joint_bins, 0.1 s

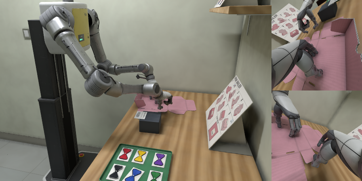R joints 38 25 -69 80 34 -23 26, 623 32 847, 5 28 -96, 67 70 24, 20, tips 16 27 121, 17 80 123, 7 47 80, -11 43 71. L joints 5 13 -13 98 36 -69 -37, 534 202 818, 1 0 -100, -64 77 0, 62, tips 12 -13 133, 24 -93 135, 6 -90 135, -11 -94 131. Torso joints 901. Base. Camera 666 -1252 1430, -17 92 -35, 98 17 -1

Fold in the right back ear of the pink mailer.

128 128 128 128 128 128 128 60 128 126 128 128 128 128 128 128 128 128 128 128 128 128 128 128 128 128 128 166 128 128 128 128 128 128 128 128 128 128 128 128 128 128 128 128
